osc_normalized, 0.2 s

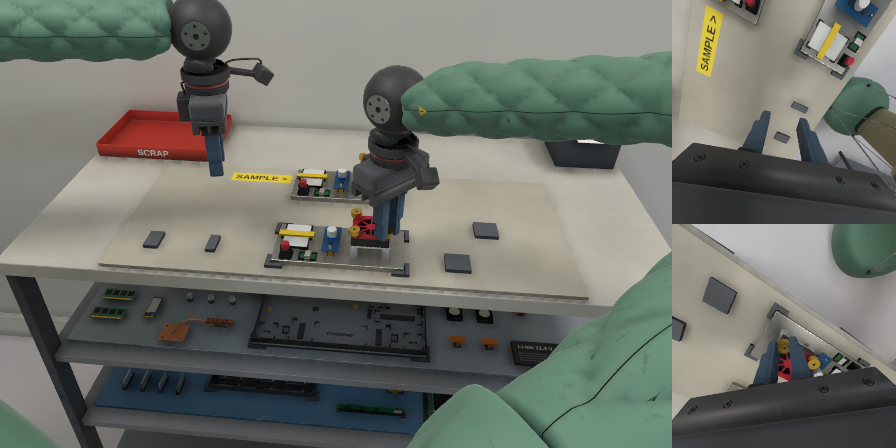R 678 -194 75, 0 0 -100, -81 59 0, 16. L 701 87 141, 0 0 -100, -93 -36 0, 38. Camera -11 -280 569, 79 19 -58, 24 -97 1

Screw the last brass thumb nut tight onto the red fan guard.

[-0.003, 0.001, 0.000, -0.009, -0.008, -0.656, 0.88, 0.000, 0.002, 0.000, 0.000, 0.000, 0.000, 0.31]
